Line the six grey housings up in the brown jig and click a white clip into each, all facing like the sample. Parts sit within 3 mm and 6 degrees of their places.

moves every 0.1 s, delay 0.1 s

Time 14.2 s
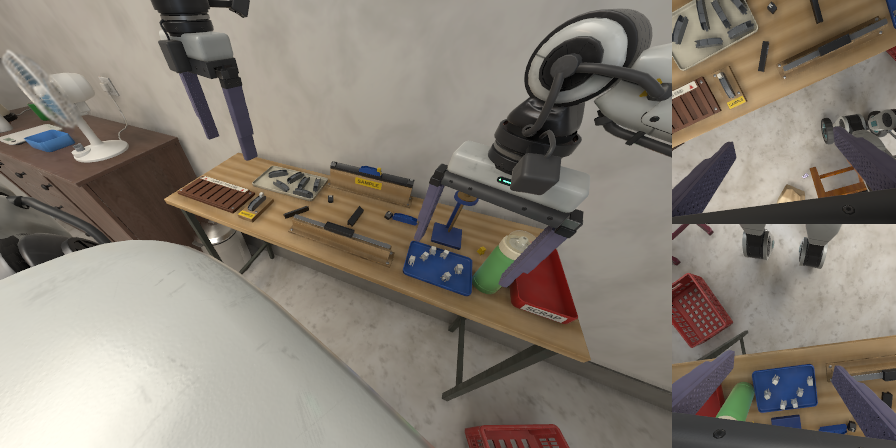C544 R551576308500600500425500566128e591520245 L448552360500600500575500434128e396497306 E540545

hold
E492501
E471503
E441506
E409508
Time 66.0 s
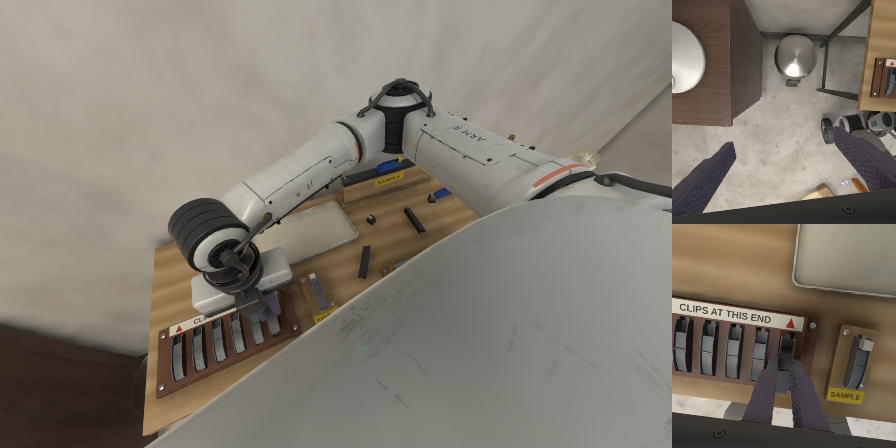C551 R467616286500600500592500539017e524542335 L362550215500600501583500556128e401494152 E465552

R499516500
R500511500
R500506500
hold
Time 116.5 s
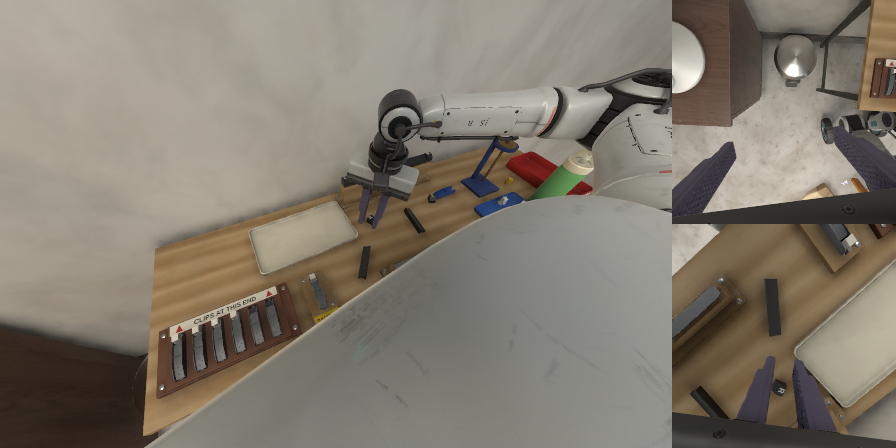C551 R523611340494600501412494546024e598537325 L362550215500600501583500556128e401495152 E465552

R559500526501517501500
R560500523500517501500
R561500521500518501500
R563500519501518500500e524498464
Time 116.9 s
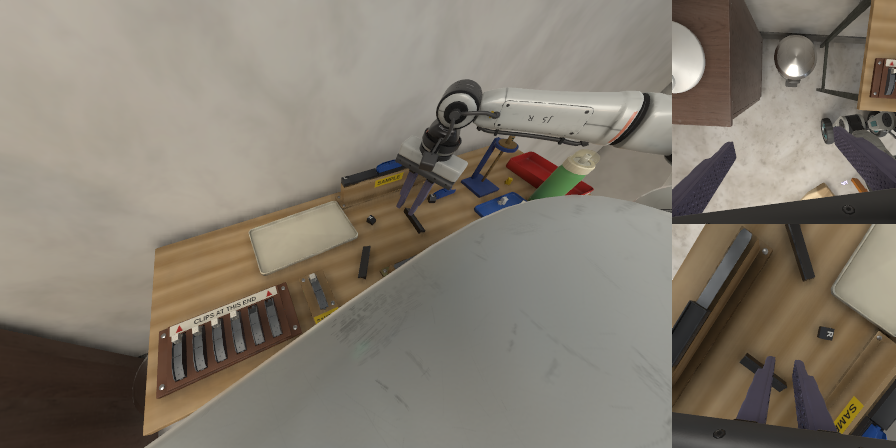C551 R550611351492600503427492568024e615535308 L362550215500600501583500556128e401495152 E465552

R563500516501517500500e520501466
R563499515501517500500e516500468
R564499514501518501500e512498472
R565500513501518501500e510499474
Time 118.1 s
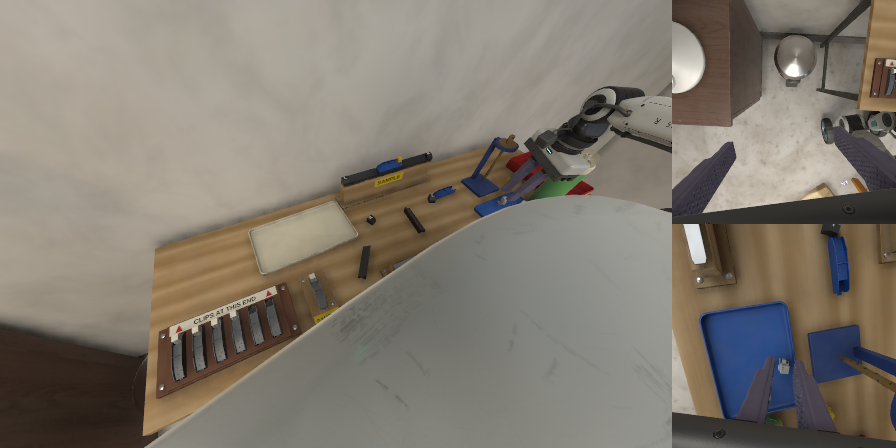C551 R627617368494599513492487599024e626534286 L362550215500600501583500556128e401495152 E465552

hold
hold
hold
R498505501500501500500
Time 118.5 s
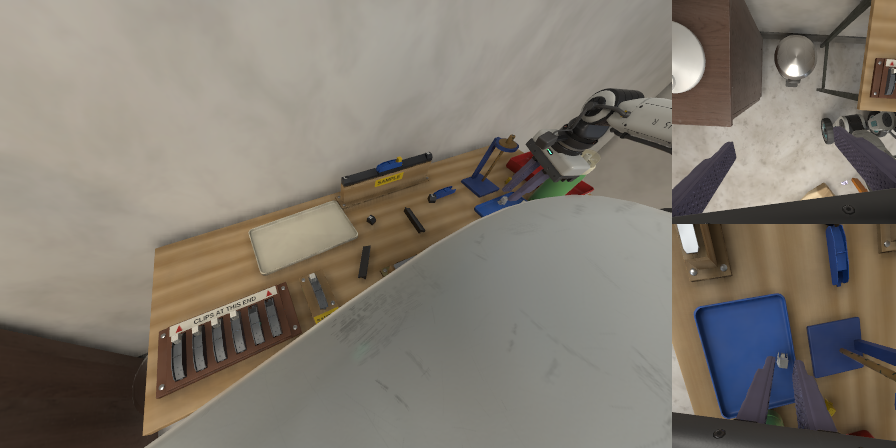C551 R628617369494599513493487599024e626535287 L362550215500600501583500556128e401495152 E465552

R497511501
R498512501
R500510501501500500476
R500506500
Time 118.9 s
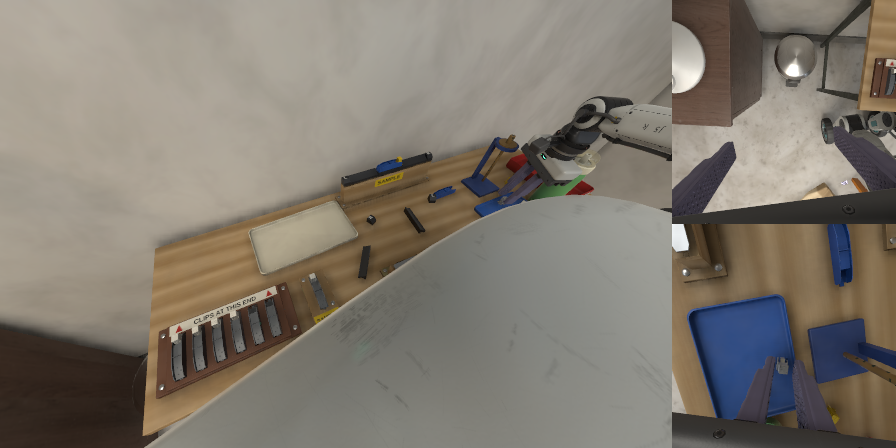C551 R627622369494599513494487599024e625535288 L362550215500600500583500556128e401495152 E465552

hold
hold
hold
hold
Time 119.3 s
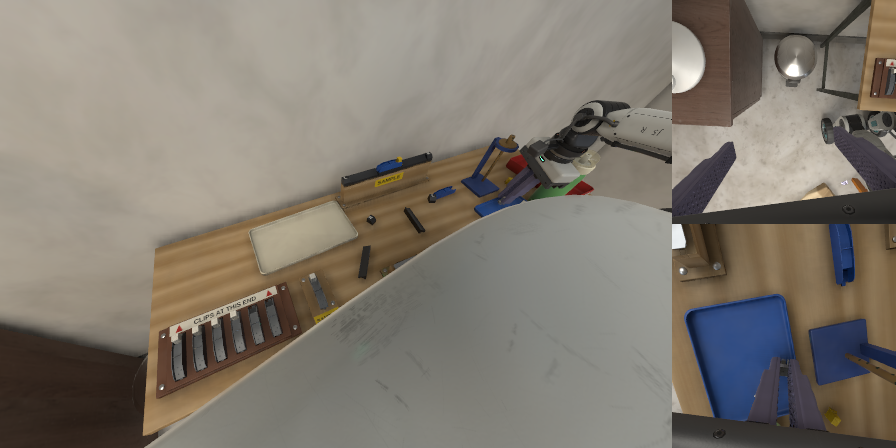C551 R627623369494599514494486599011e625535288 L362550215500600501583500556128e401494152 E465552

R500499500
R500490500
R499479500
R496469499499501500500
R490466497499502500500e503499491
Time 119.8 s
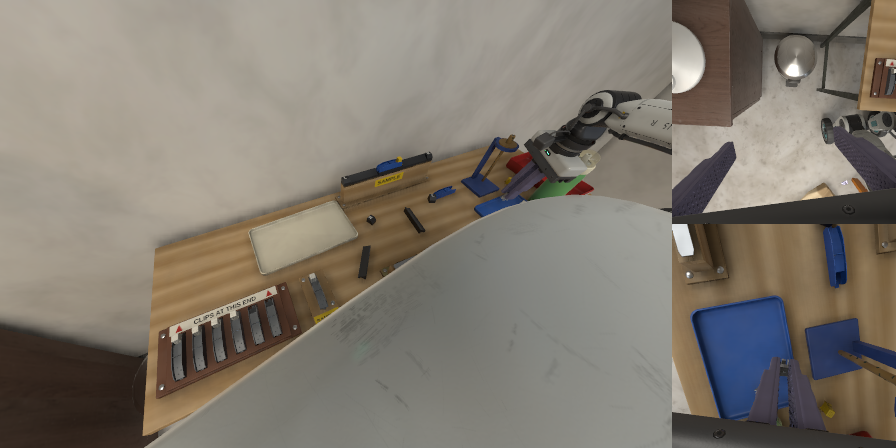C551 R627616369494599514494486599011e626534287 L362550215500600501583500556128e401495152 E465552

R477476492499505500500e503501489
R463488489499507500500
R450496488499509500500
R442499487498511501500
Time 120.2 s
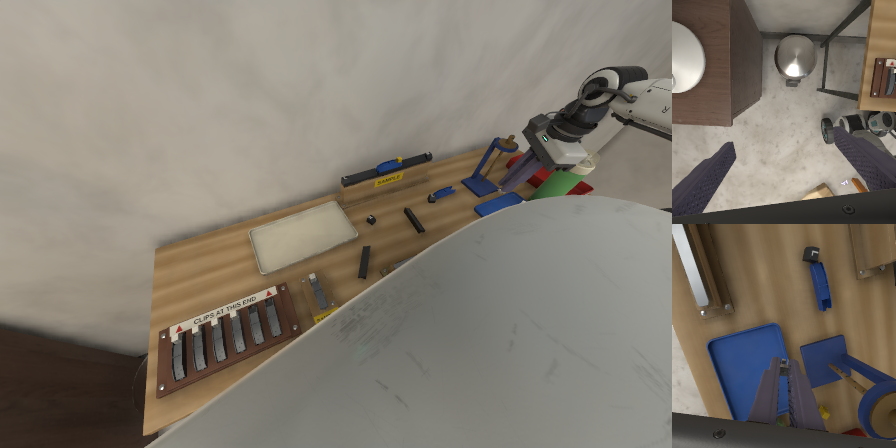C551 R615607366496599513502487599011e627534283 L362550215500600500583500556128e401495152 E465552

R438500488498512501500
R438501489499512501500e496501514
R438501489499512501500e494504519
R438500488498512501500e491504525
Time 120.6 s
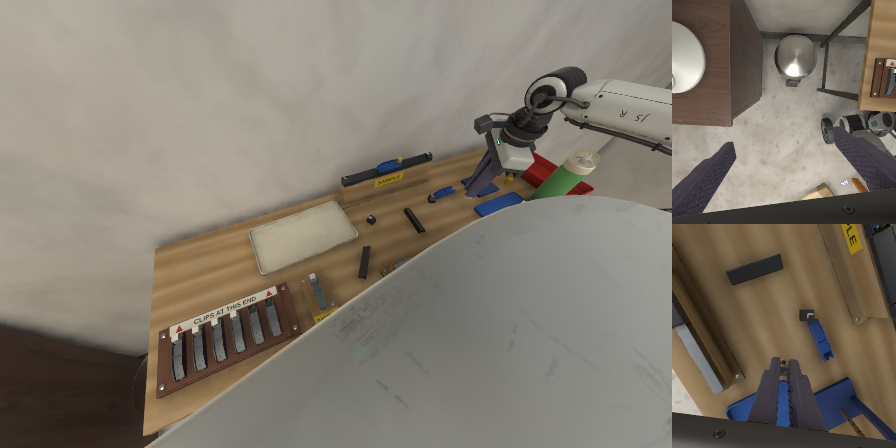C551 R588608361498599512520488597011e626532286 L362550215500600500583500556128e401495152 E465552

R438500488498512501500
R439500487499512501500
R440501485499511502500
R441500483498511502500
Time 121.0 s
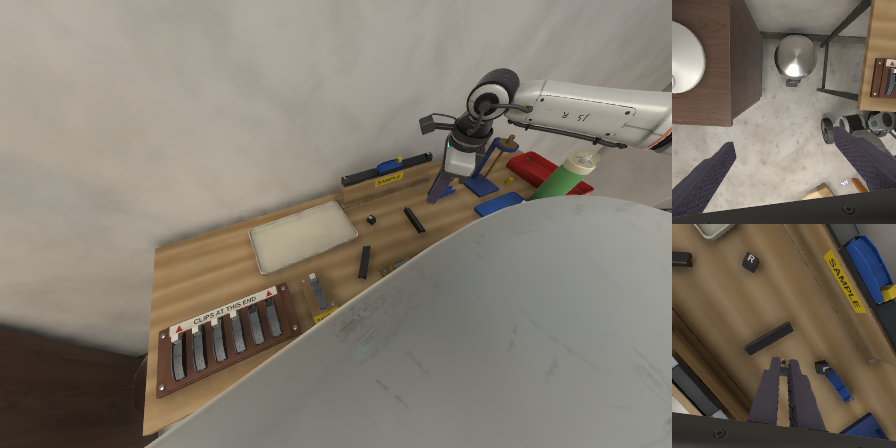C551 R561607355499599511536490593011e620534299 L362550215500600500583500556128e401494152 E465552

R441500480498512501500
R442501477499512501500
R444500475499512501500
R445500473499512501500e460503536
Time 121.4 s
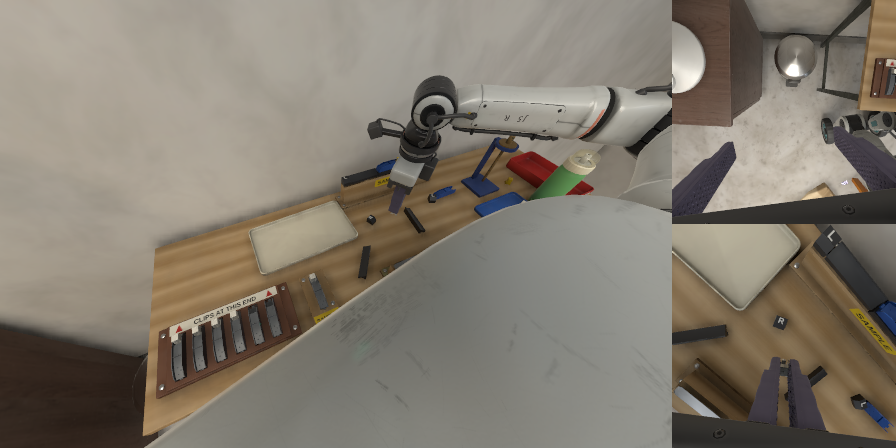C551 R535608346500600509552492585011e609536316 L362550215500600500583500556128e401494152 E465552

R446500470499512501500e455501534
R447500468499512502500e451501530
R448500465498512502500
R449500463498512502500
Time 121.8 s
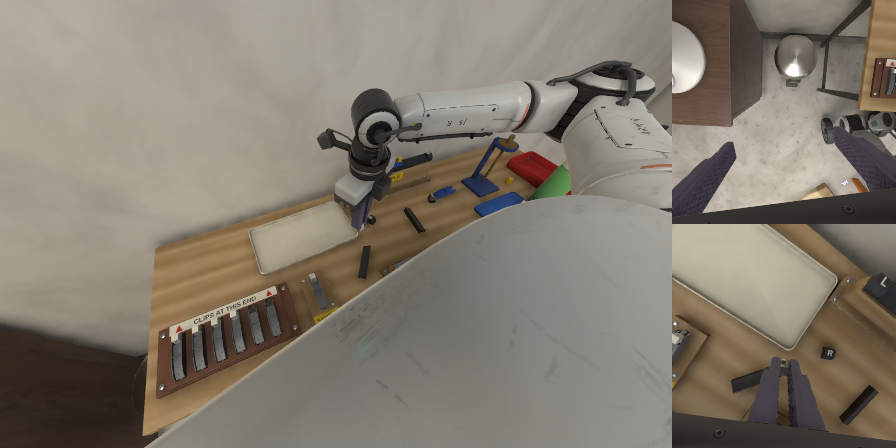C551 R511607333500600508566494575011e589537331 L362550215500600500583500556128e401495152 E465552

R449501462499512502500
R450500460499512502500
R450500459499512502500
R450501459499512501500e434502502
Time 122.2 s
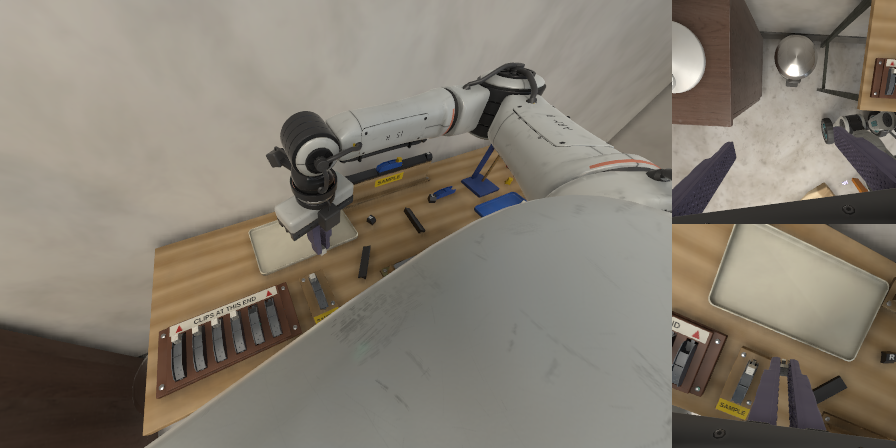C551 R489608316500600506579497562011e563540339 L362550215500600500583500556128e401494152 E465552

R450504460499512501500
R450507461499511502500
R452511464499511502500
R457514469499510502500
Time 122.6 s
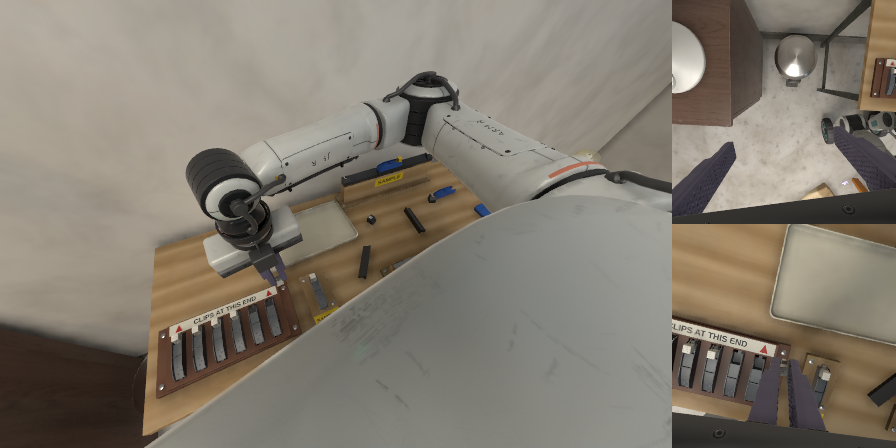C551 R467610299500600505588498547011e533542338 L362549215500600500583500556128e401494152 E465552

R468513479500507502500
R480510489500504502500
R491505496
hold
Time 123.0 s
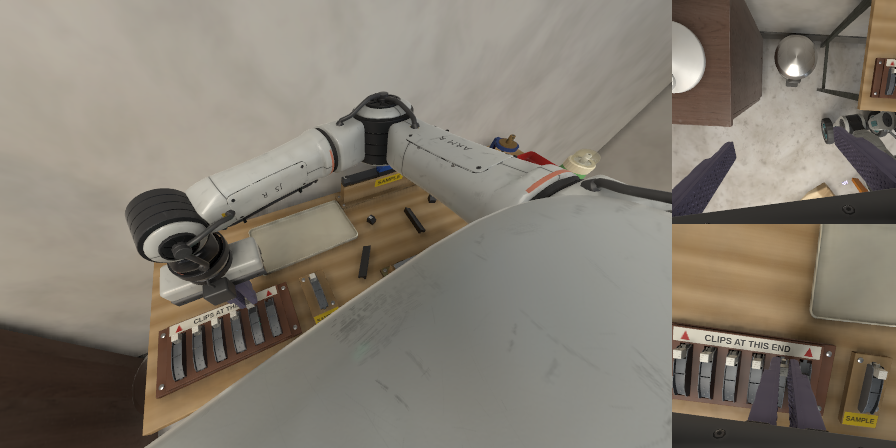C551 R455615291499600505592499538011e517546331 L362550215500600500583500556128e401494152 E465552

hold
R501501499501500497500
R501501498502499494500
R501502498
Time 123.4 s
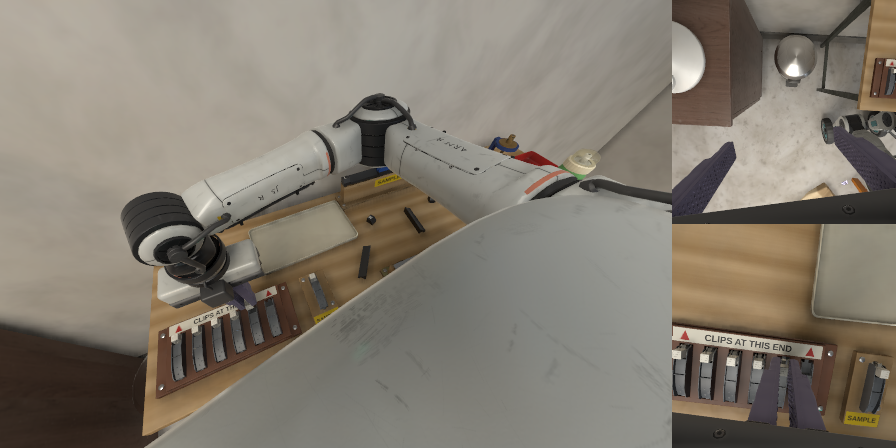C551 R455615290501600506592497538011e516546331 L362549215500600500583500556128e401494152 E465552

R501505499
R501509500
R500511500
R500513500
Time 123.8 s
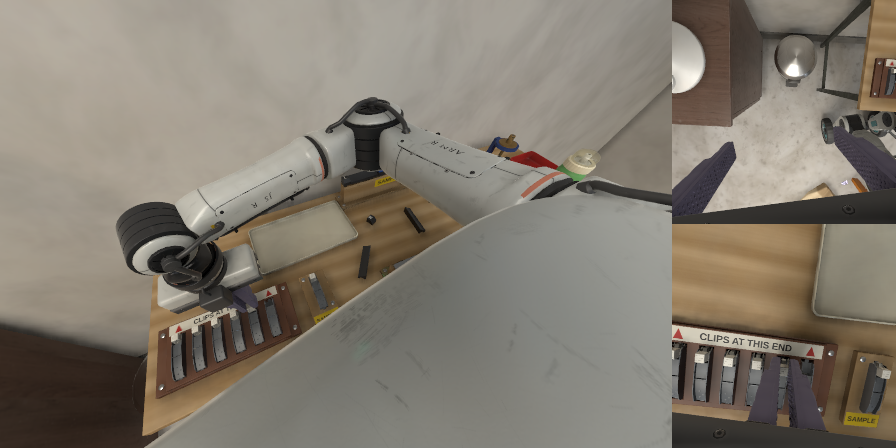C551 R455618290503600507592494539011e514546329 L362549215500600501583500556128e401494152 E465552

R500514500
R500514500
R500516500
hold
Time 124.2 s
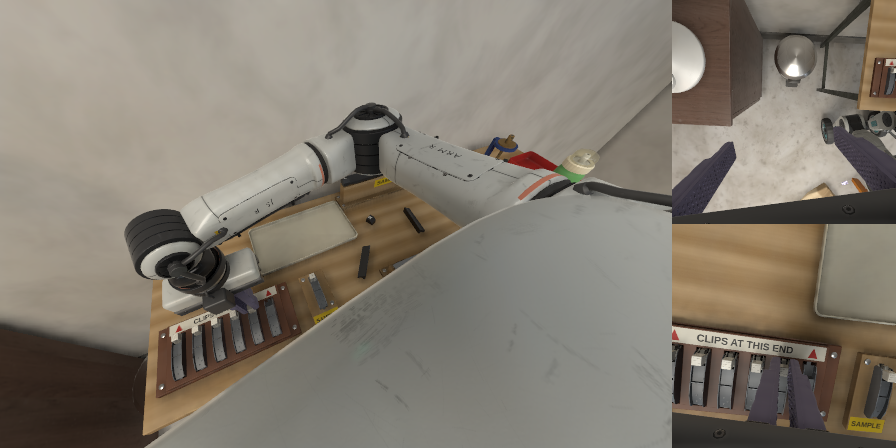C551 R454620290503600507592495539011e513548329 L362549215500600501583500556128e400495153 E465552

R501514500
R501505500
R501497500
R501495500
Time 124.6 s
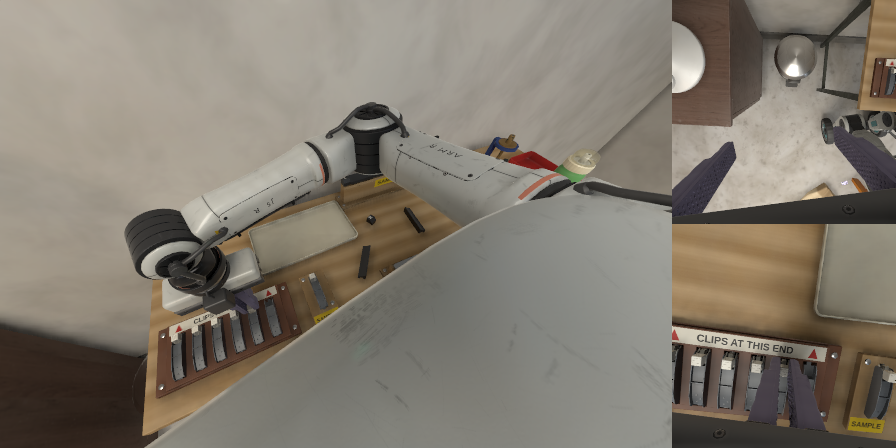C551 R455620290503600507592495539011e514548329 L362550215500600501583500556128e401495152 E465552

R500496500
hold
hold
R500502501
R501504501500500500513
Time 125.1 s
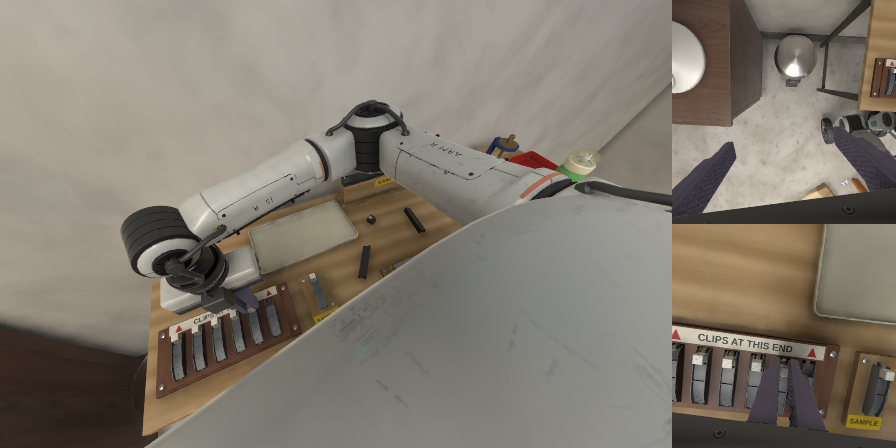C551 R455619290503600507592494539011e514547329 L362549215500600500583500556128e401494152 E465552

R501504501
hold
hold
hold
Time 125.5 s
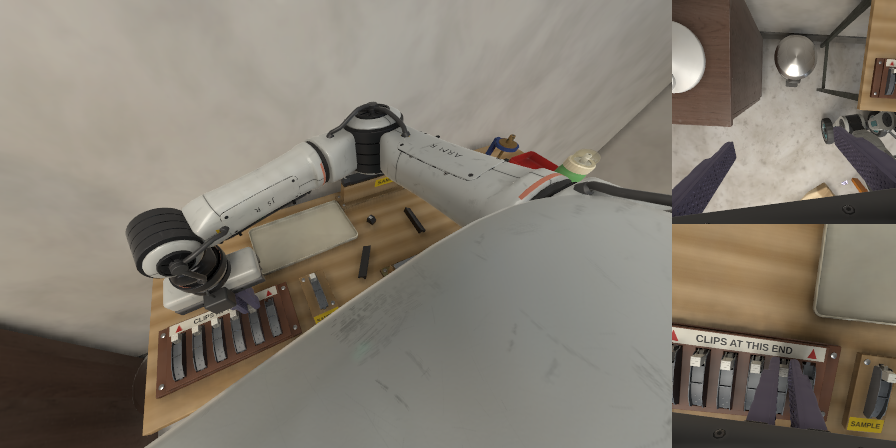C551 R455620290503600507592494539023e514548329 L362549215500600501583500556128e401494152 E465552

hold
R499499500
R500493500
R501487500
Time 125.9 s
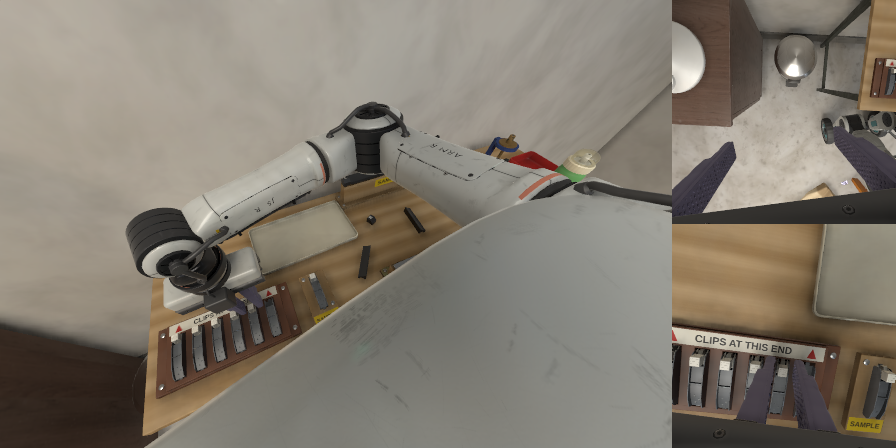C551 R455619290504600507592494539024e514548329 L362549215500600501583500556128e401494152 E465552

R504482502500502500500
R509480505500505500500
R522486513501510500500
R535493521501516501500
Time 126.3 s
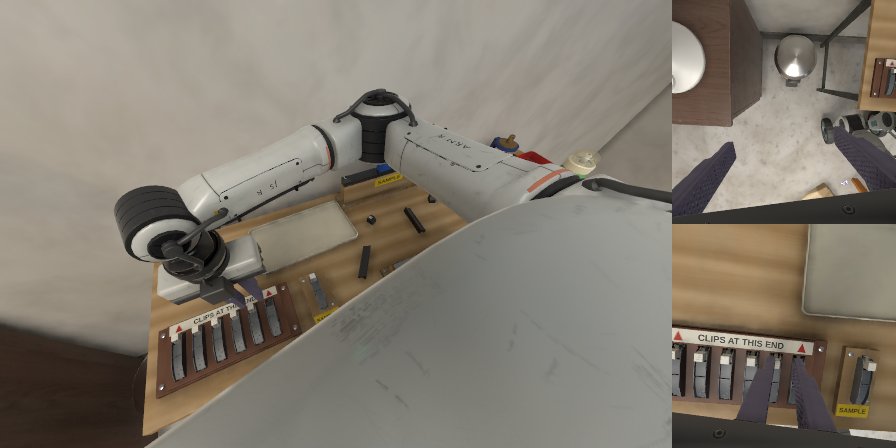C551 R458612292503600507594495534024e516544331 L362550215500600501583500556128e401494152 E465552

R546498530501521501500
R552499536501525501500
R554500539502526500500
R554500540502526500500
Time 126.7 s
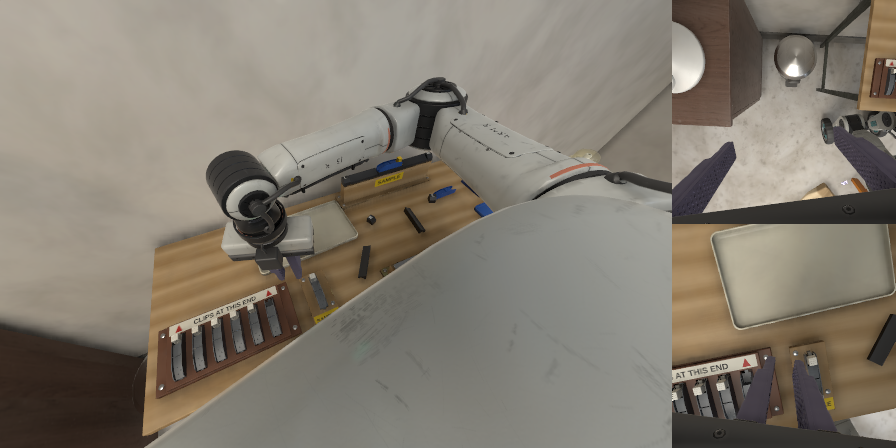C551 R479610306503600507600497501024e538544338 L362549215500600501583500556128e401495152 E465552

R554500540502526500500e567492500
R554500540503526500500
R554500539503526499500
R555500538502526499500
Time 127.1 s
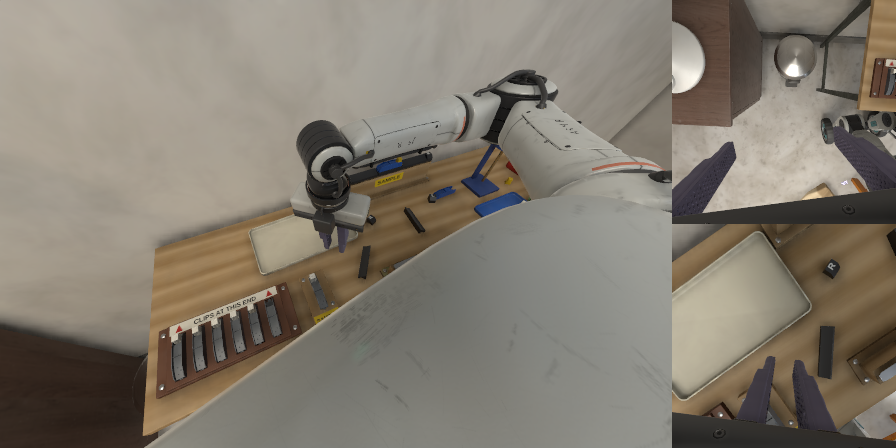C551 R503611323506599509593498462024e568541338 L362550215500600501583500556128e401495152 E465552

R556500536502526499500
R557500534503526499500
R558500531503526499500
R559500529503526498500
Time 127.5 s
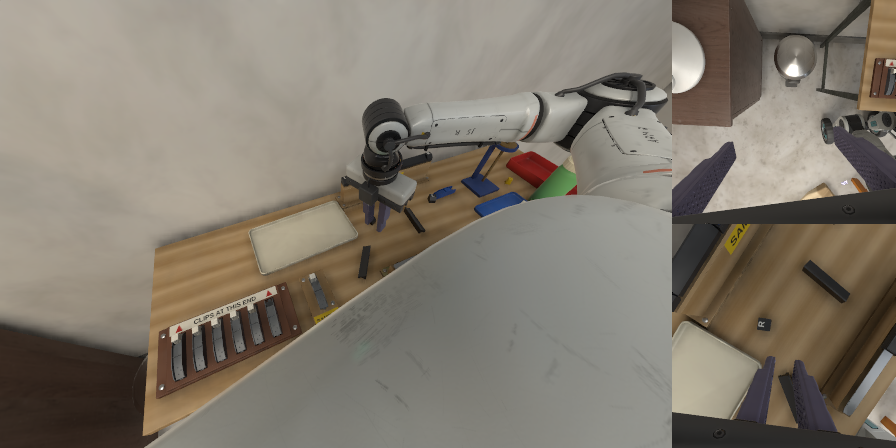C551 R528611338510599509571499429024e593539328 L362550215500600501583500556128e401495152 E465552

R560500526503526498500
R561499523502526498500
R562499521502526498500
R563500518502526498500
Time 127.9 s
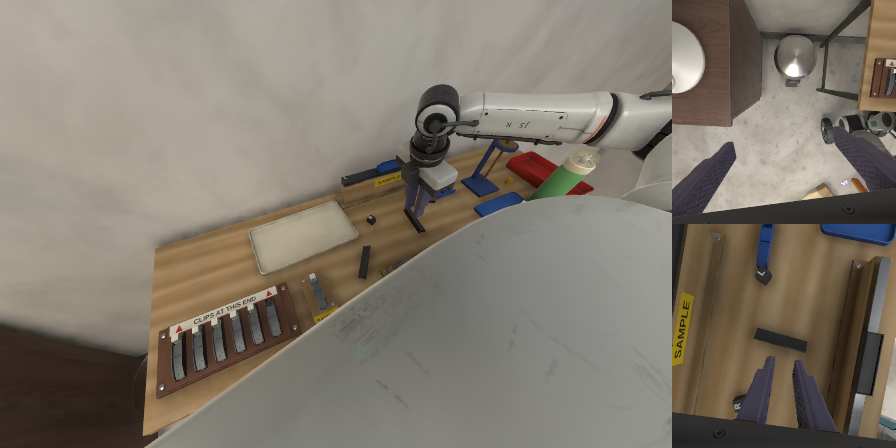C551 R554610349515599507537501407024e610536314 L362550215500600501583500556128e401495152 E465552

R564500515502526498500
R565499513502526497500e518496473
R566499511502526497500e515499476
R566499510501526497500
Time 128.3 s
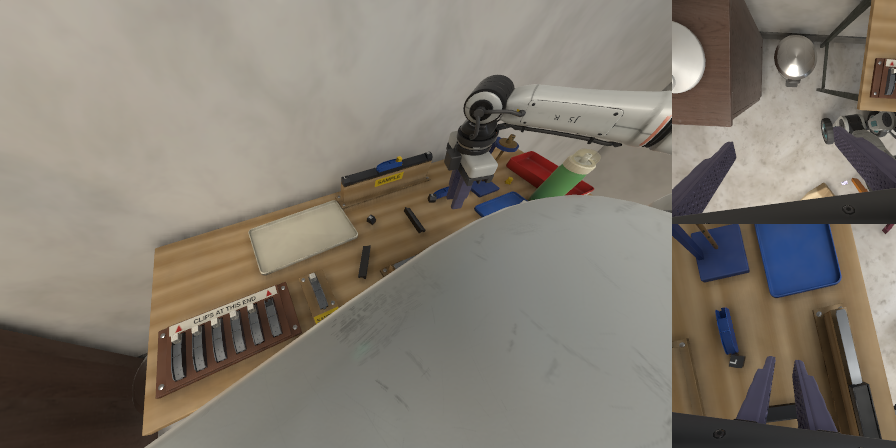C551 R583610355520598502498503400024e619532301 L362549215500600501583500556128e401494152 E465552

R566500509501525497500
R566501509501525497500
R566503509501526497500
R565507510501526497500
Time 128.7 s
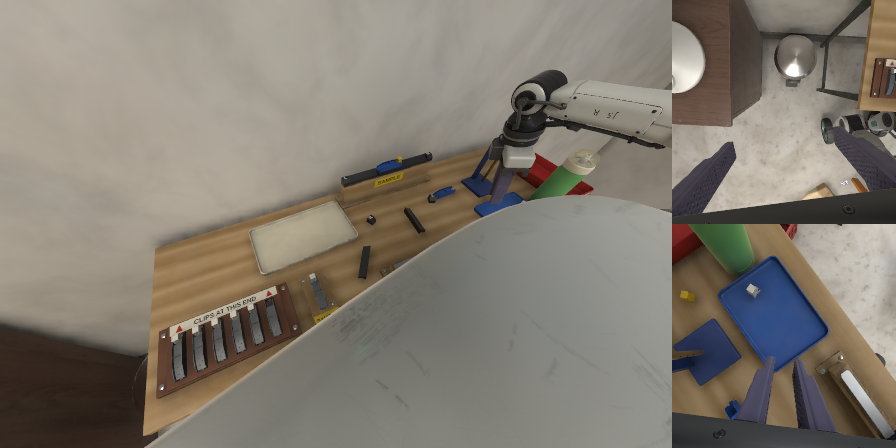C551 R612611359523597495460504409024e623532293 L362550215500600501583500556128e401495152 E465552

R560512511500524497500
R552514512500521497500
R538513510500515497500
R522510507501509498500
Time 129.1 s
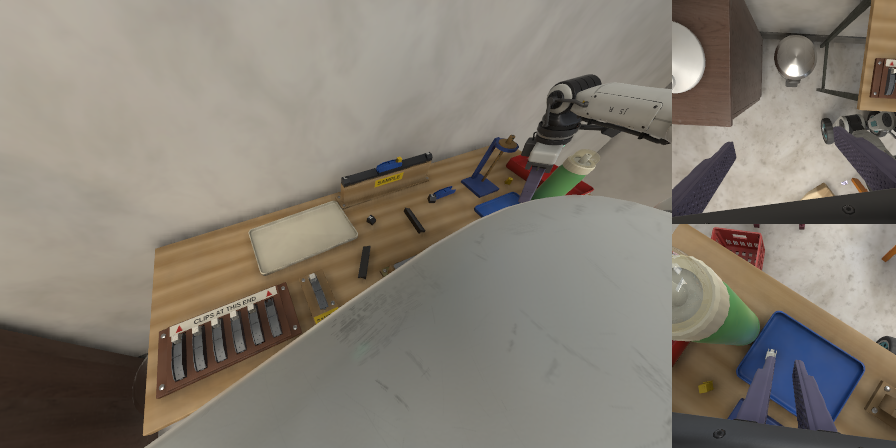C551 R637615363522596486431506428024e621532298 L362550215500600501583500556128e401495152 E465552

R509505504501504499500
hold
R500500501
hold
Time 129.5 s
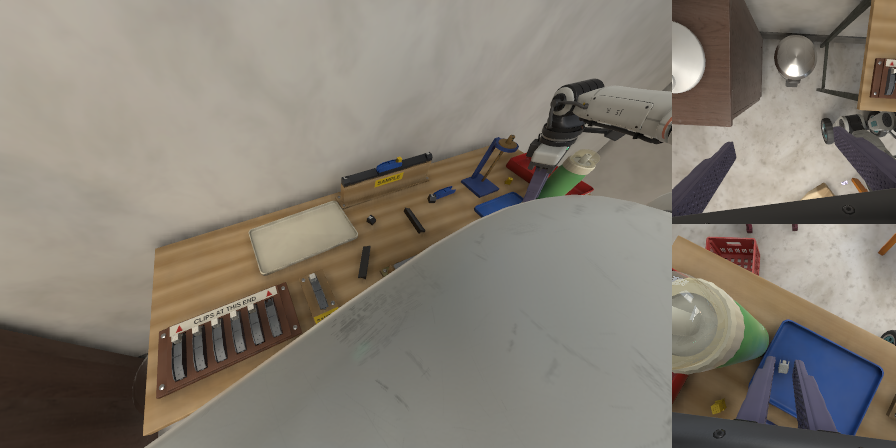C551 R641617364522596485427507432024e619533302 L362550215500600501583500556128e401495152 E465552

R500501500
R500507500
R501513500
R501512500
R500508500500500500476
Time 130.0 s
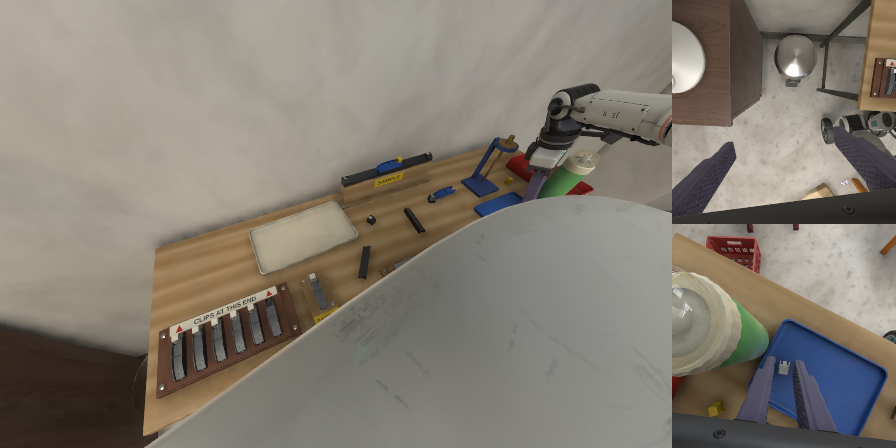C551 R641620364523596486427507432024e619534302 L362550215500600501583500556128e401495152 E465552

hold
hold
hold
R500499500
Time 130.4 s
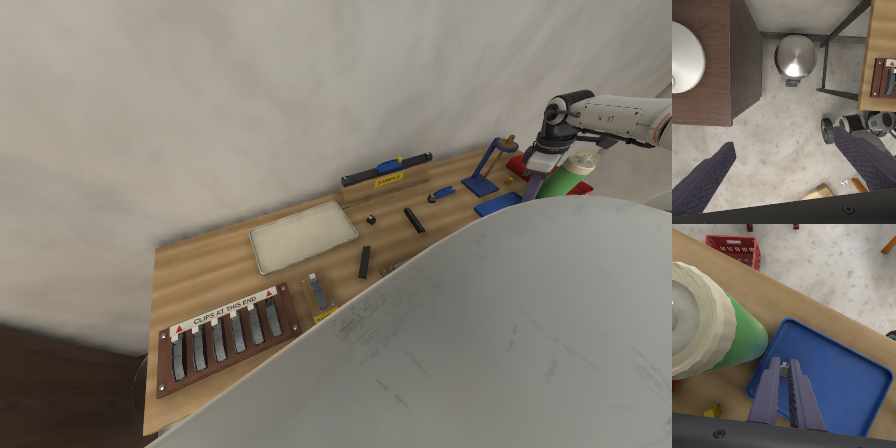C551 R641622364523596485427507432011e618534303 L362550215500600501583500556128e401495152 E465552

R500490500
R499479500
R495470499500498500500e506499491
R490467497499495500500e507500488
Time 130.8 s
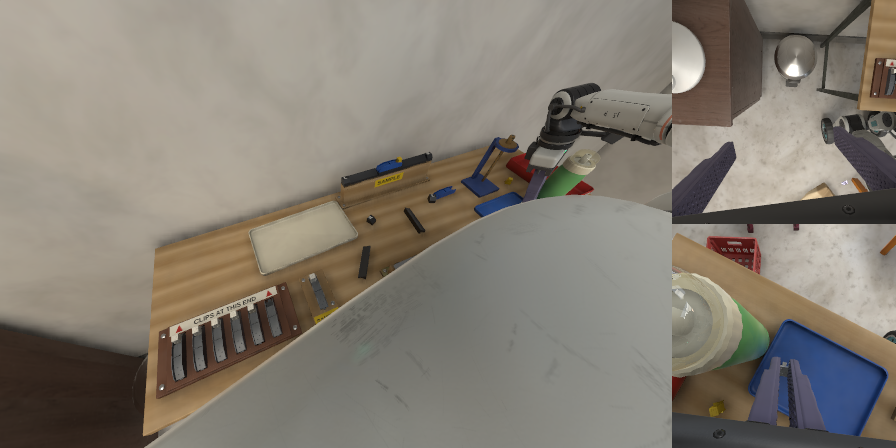C551 R641618364523596486427507432011e619533301 L362550215500600500583500556128e401495152 E465552

R477475494499490500500e507498486
R463487491499484500500e507496486
R450496489499479500500e506498488
R441500489499476501500e503500494
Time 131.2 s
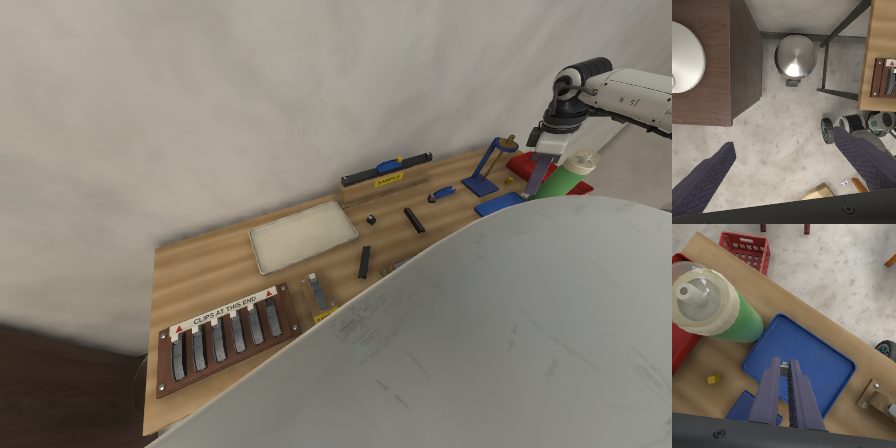C551 R631607362525596489438507421011e622532295 L362550215500600500583500556128e401495152 E465552

R438501491498474501500e500501500
R437502491498474501500
R436502492498474501500
R436501492498474501500
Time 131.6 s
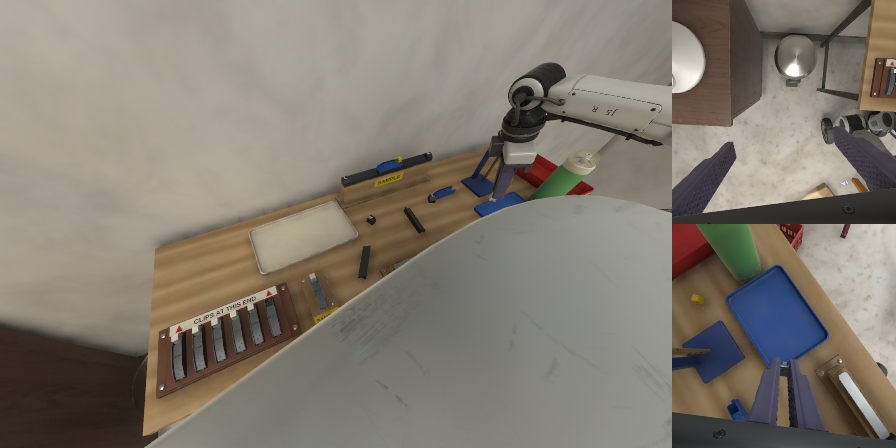C551 R605607358528596498472506404011e623532294 L362550215500600500583500556128e401495152 E465552

R436501491499474501500
R437501490499474501500
R438501488498474501500
R438501486498474501500
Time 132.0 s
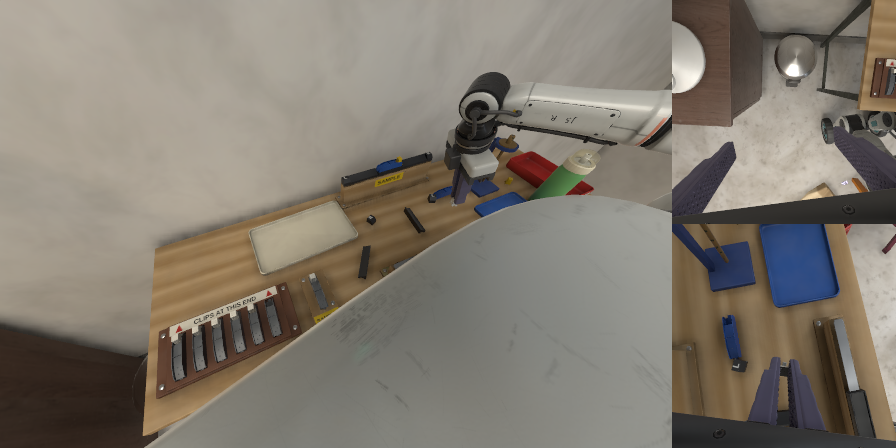C551 R577607354527596508512505401011e618533303 L362550215500600500583500556128e401495152 E465552

R439501483499474500500
R441501481499474500500
R442501478499474501500e469505531
R443500475499474500500
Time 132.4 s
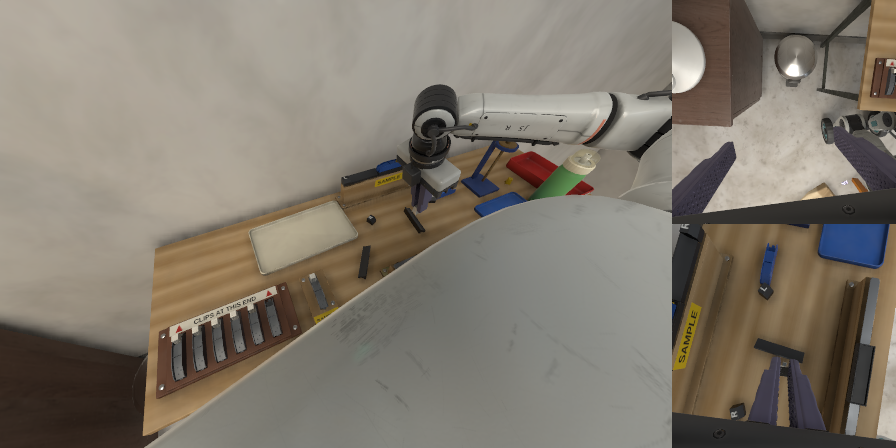C551 R550607347522596516550503413011e608537316 L362550215500600500583500556128e401494152 E465552

R444499473499474500500
R445501470499474500500
R446501468499474500500
R446501466499474500500e447505524
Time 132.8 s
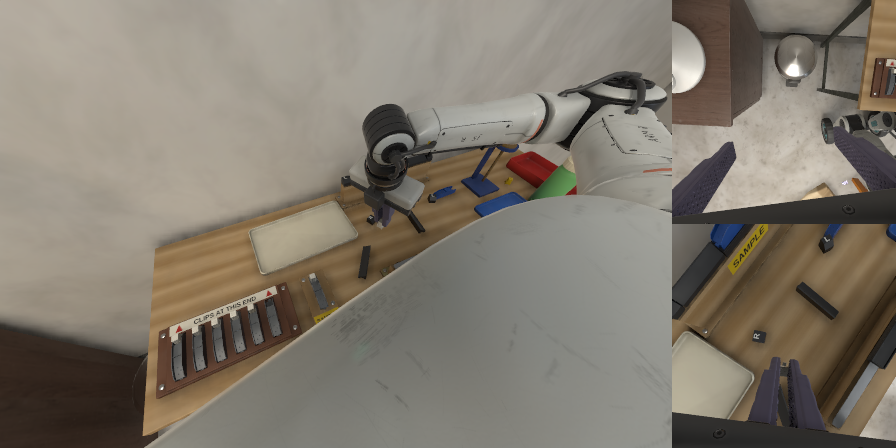C551 R526607336515596522580502439011e590540330 L362550215500600500583500556128e401494152 E465552

R447500464499474500500
R447500462499474500500
R447500461499474500500
R448501460499474500500
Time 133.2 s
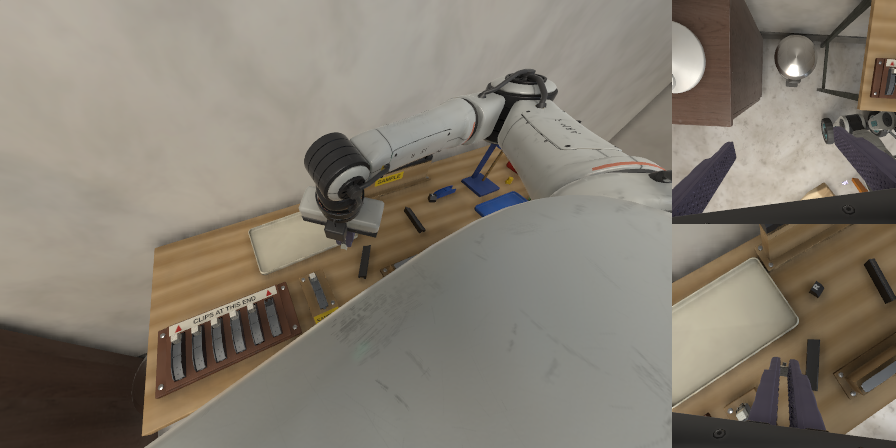C551 R502607320506596526597500475011e564542339 L362549215500600500583500556128e401494152 E465552

R448504461499474500500e438503496
R448508462499475500500e441503491
R450512465499476501500e448504487
R455514470499478501500e458507486
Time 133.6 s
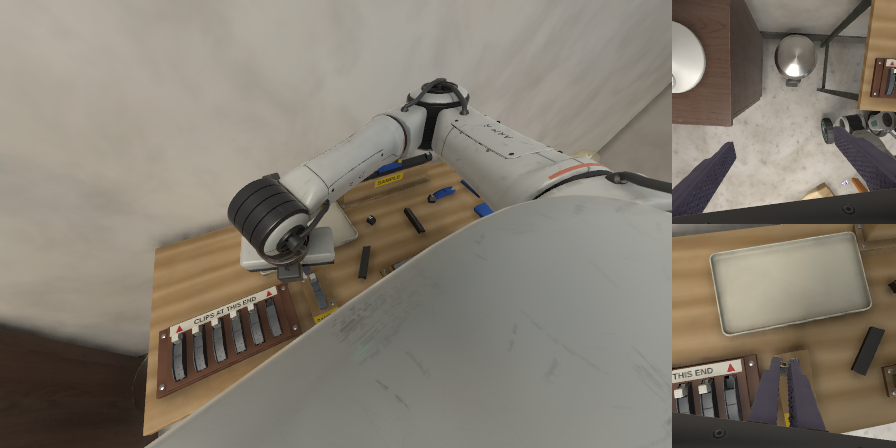C551 R479610303498597526599499514011e535544338 L362550215500600500583500556128e401495152 E465552

R467513480499484501500
R479510489500490501500
R490505496
hold
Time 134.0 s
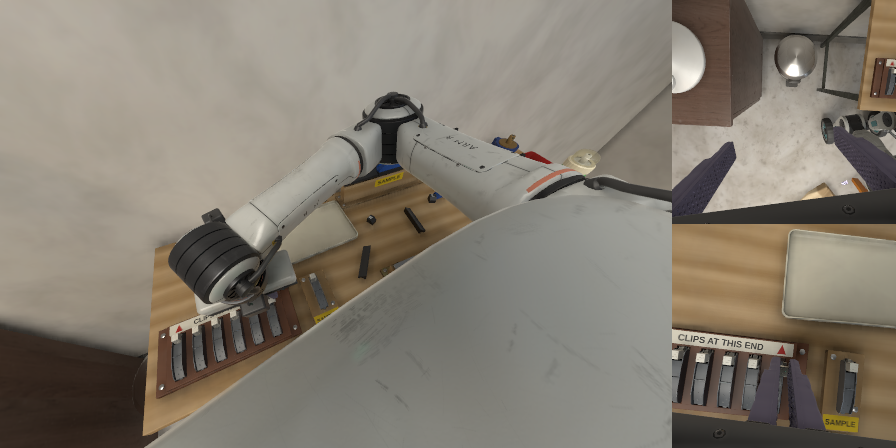C551 R464615294491597524592499538011e521547333 L362550215500600500583500556128e401495152 E465552

R500500500499500500500
hold
hold
R500499501499500504500
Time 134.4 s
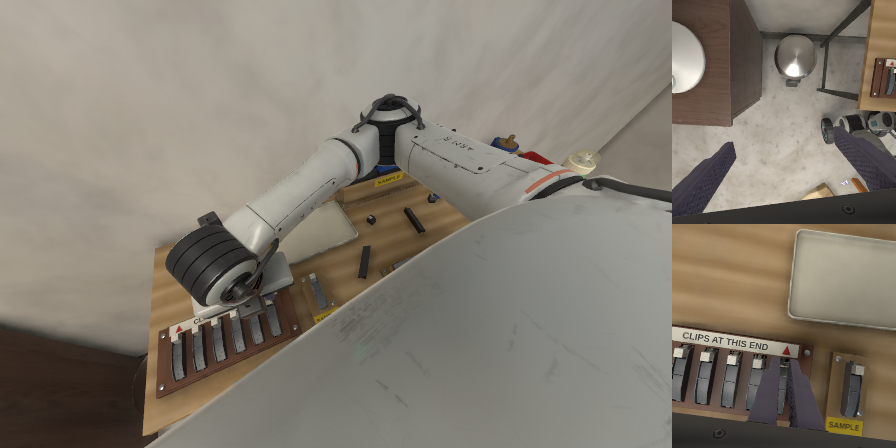C551 R463615293490597523592500539011e521547333 L362550215500600500583500556128e401495152 E465552

R500499502498499508500
R500501502499499506500
R500505501500500502500
R499508500
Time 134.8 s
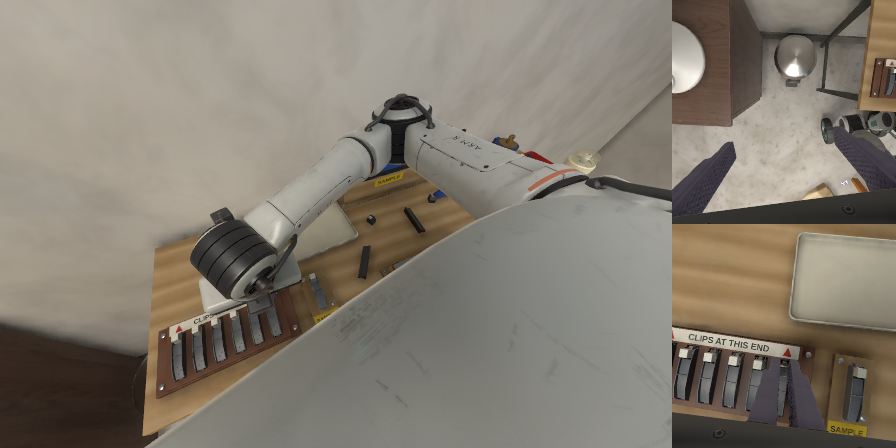C551 R463615294483596522591507540011e526548335 L362549215500600501583500556128e401495152 E465552

R500511500
R500513500
R500514501
R500514501
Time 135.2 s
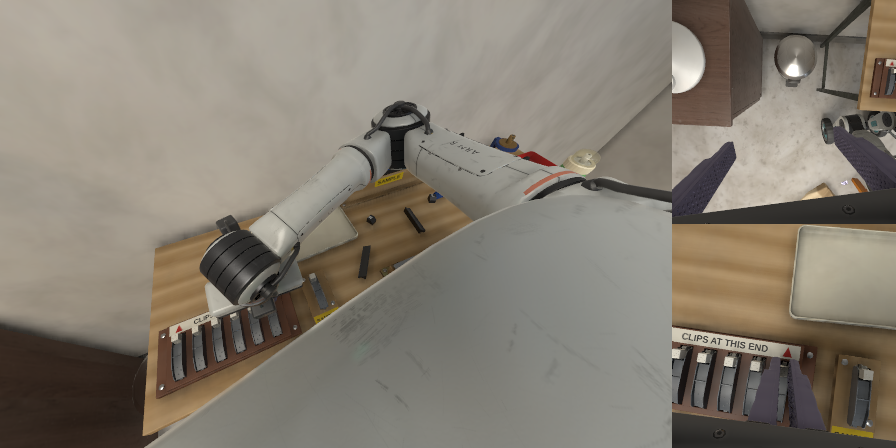C551 R463619294483596522592507540011e526550334 L362550215500600501583500556128e401495152 E465552

R501516500
R501516500
R501514500
R501505500
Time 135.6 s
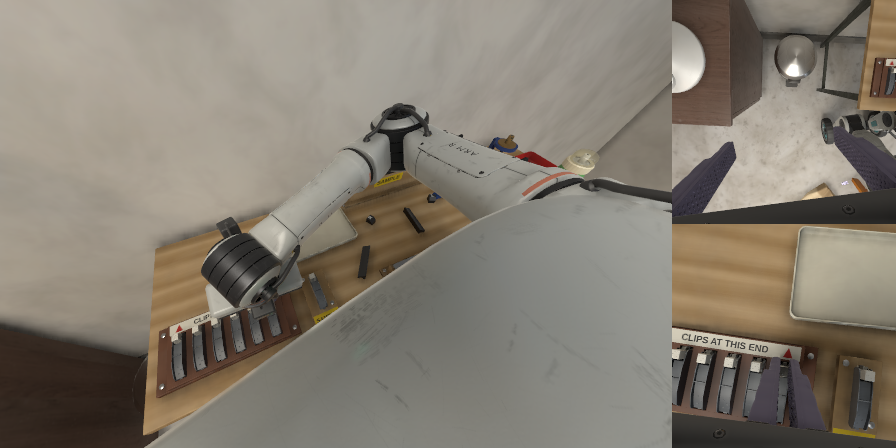C551 R463620294482596523591507540011e525551334 L362550216500600501583500556128e400495153 E465552

R501496500
R501494500
hold
R500498500
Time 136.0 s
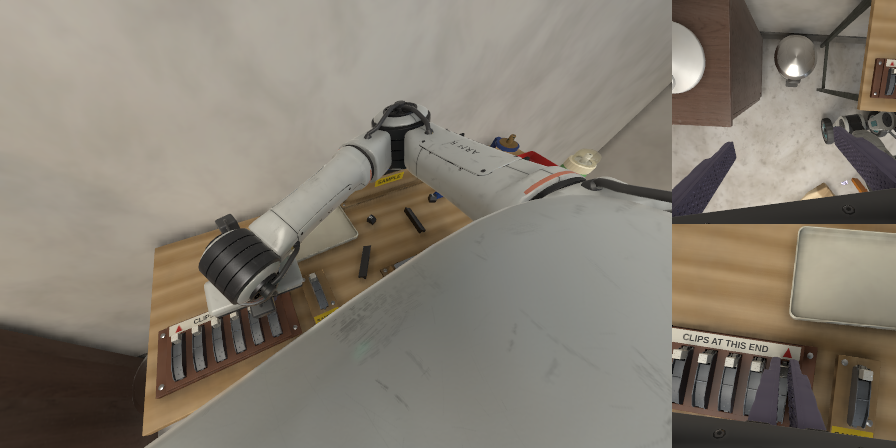C551 R463618294483596522592507540011e526550334 L362549215500600501583500556128e401494152 E465552

hold
hold
hold
R499504500
R499507500500500500513
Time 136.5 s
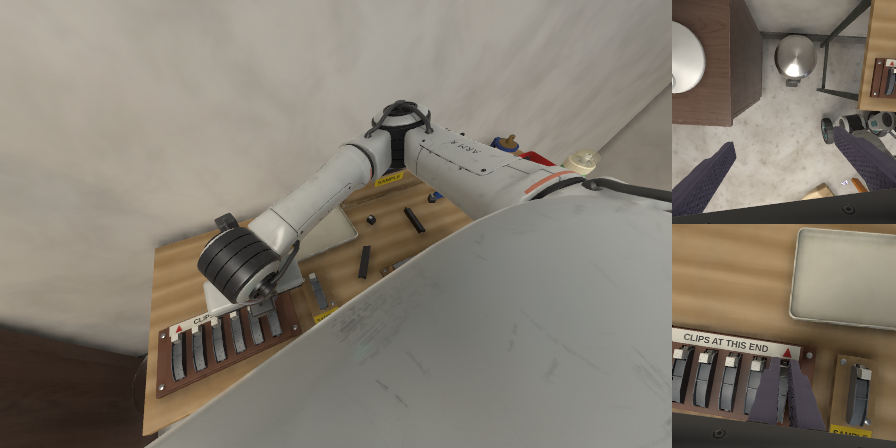C551 R463618294483596522592507540011e526550334 L362549215500600500583500556128e401494152 E465552

R500505500
hold
R500501500
hold
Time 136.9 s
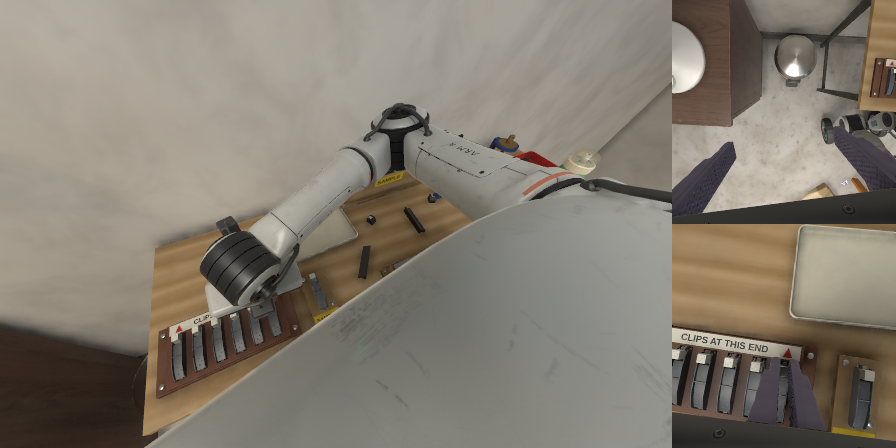C551 R463619294483596522592507540011e526550334 L362550215500600501583500556128e401495152 E465552

hold
R500498500
R500484500
R500467501499500500536e500479504
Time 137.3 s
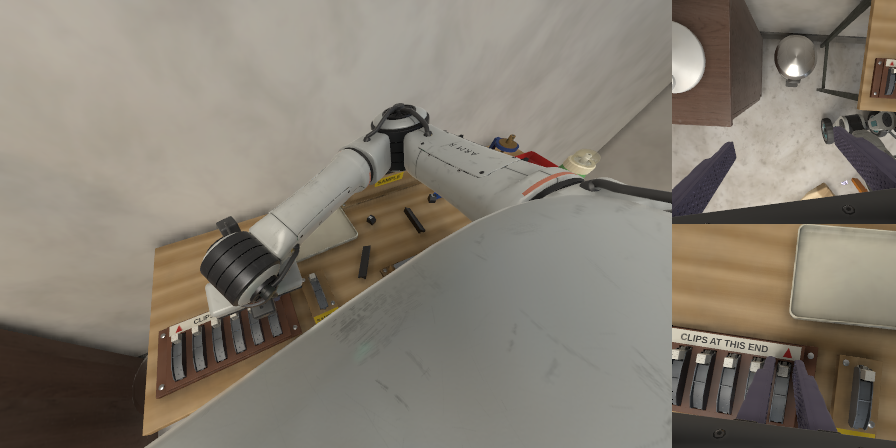C551 R463619294483596522592507540024e526550334 L362550215500600501583500556128e401495152 E465552

R503451502
R507444504498500498500
R516455509494500495500
R525472514491500492500
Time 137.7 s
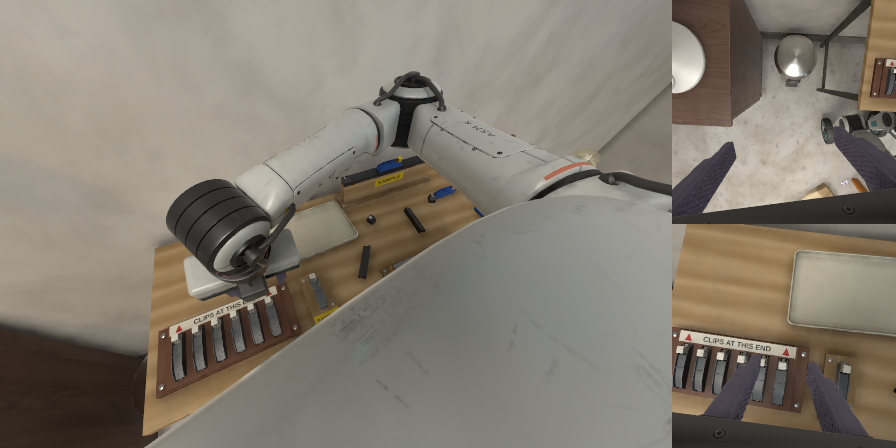C551 R465600295484597520592507540060e527539336 L362549215500600501583500556128e401495152 E465552

R531488517489500491500
R532497517489500491500
R525500513491500493500
R515500508494500495500
